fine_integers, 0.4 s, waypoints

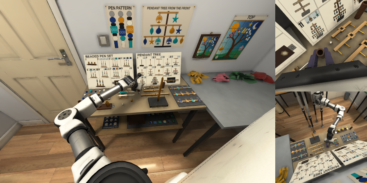R 813 -323 39, 44 -55 -71, -78 -63 0, 22. Base. Camera 246 -37 544, 68 -33 -66, -44 -90 0
81271,-32331,3944,23788,-11406,9826,2193,0,0,0

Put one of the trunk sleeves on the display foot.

79243,-32201,9010,22751,-12707,9425,0,1,0,0
